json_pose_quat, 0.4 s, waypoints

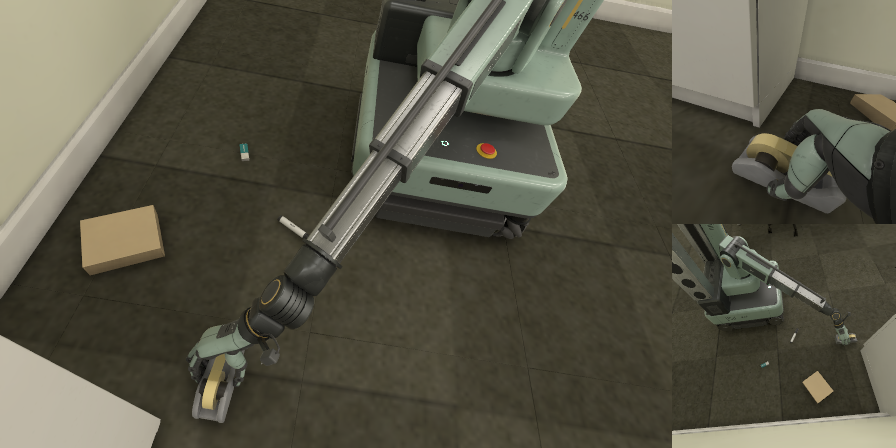R 727 -439 44, 43 0 -91, 0 -100 0, 52, tips 15 13 124, 20 80 125, 4 80 125, -12 80 122. Camera 874 -290 822, -58 3 -82, -12 99 12
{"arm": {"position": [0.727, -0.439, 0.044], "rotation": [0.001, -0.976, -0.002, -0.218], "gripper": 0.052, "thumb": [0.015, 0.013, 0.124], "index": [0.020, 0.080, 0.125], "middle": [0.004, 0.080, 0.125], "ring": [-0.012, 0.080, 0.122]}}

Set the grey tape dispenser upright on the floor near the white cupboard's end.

{"arm": {"position": [0.726, -0.439, 0.063], "gripper": 0.038, "thumb": [0.017, 0.043, 0.118], "index": [0.020, 0.062, 0.122], "middle": [0.004, 0.071, 0.123], "ring": [-0.012, 0.076, 0.121]}}
